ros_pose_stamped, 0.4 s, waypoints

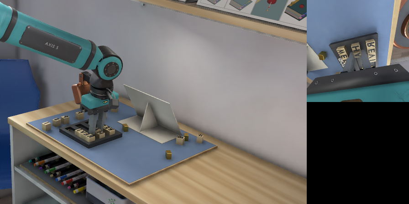R 582 -96 822, 0 13 -99, -100 4 0, 21. Camera -392 -1174 1490, 70 61 -36, 68 -73 7
pose: {position: {x: 0.5823, y: -0.0959, z: 0.8224}, orientation: {x: -0.692, y: 0.719, z: 0.047, w: 0.048}}
gripper: {position: 0.0207}

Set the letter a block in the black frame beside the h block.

pose: {position: {x: 0.5821, y: -0.0971, z: 0.8180}, orientation: {x: -0.692, y: 0.719, z: 0.047, w: 0.048}}
gripper: {position: 0.0000}
